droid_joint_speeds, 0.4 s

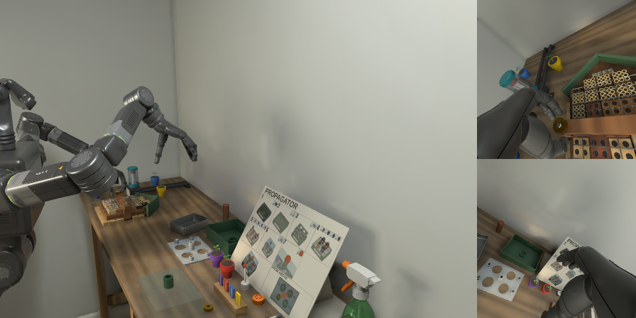R joints 108 34 -70 91 -105 96 -132, 524 -140 383, 0 0 -100, 100 9 0, 96, tips 15 -12 123, 21 106 124, 4 106 125, -13 107 122, -28 104 102. L joints 37 108 -59 128 47 -53 85, 321 500 84, -1 -1 -100, -78 -62 1, 36, tips 15 -21 124, 24 -72 125, 6 -72 125, -10 -41 65, -22 -40 59. Torso joints 311. Base. Camera 365 -1448 713, 27 93 -25, 96 -28 -1

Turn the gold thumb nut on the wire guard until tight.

[0.00, 0.00, 0.00, 0.00, 0.00, 0.00, 0.00, 0.00, 0.000, 0.000, 0.000, 0.000, 0.000, 0.000, 0.000, 0.000, 0.000, 0.000, 0.000, 0.000, 0.000, 0.000, 0.000, 0.13, -0.82, 0.37, -0.28, 0.24, -1.86, 1.34, 0.71, 0.000, -0.010, 0.000, 0.000, 0.010, 0.000, 0.000, 0.010, 0.000, 0.000, 0.000, 0.000, 0.000, 0.000, 0.000, 0.000, 0.000, 0.000, 0.000]
